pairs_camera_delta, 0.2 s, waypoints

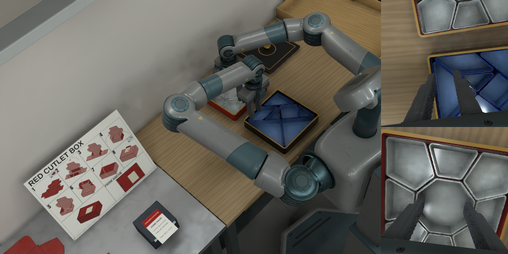R 181 -162 1961, 15 58 80, -71 -50 50, 73. L 257 -61 1797, 15 58 80, 69 -64 33, 33. Base. Camera 2419, -15 -58 -80

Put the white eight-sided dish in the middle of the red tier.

R: position x=+0 y=+0 z=+0 rotation rx=+0.0 ry=+0.0 rz=+0.0 grip=-5 | base forward=+0 left=+0 turn_left=+0.0
